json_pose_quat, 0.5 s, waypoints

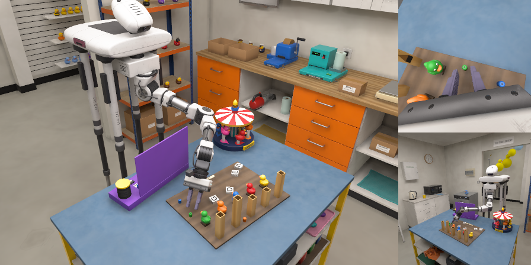R 882 -269 901, 25 -58 -78, -92 -39 0, 28. Base. Camera 1594 -923 1846, -61 60 -52, 70 71 0
{"arm": {"position": [0.882, -0.269, 0.901], "rotation": [0.184, 0.785, -0.521, 0.279], "gripper": 0.028}, "base": [0.000, 0.000, 0.000]}

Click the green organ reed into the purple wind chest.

{"arm": {"position": [0.888, -0.280, 0.884], "rotation": [0.182, 0.787, -0.521, 0.276]}}
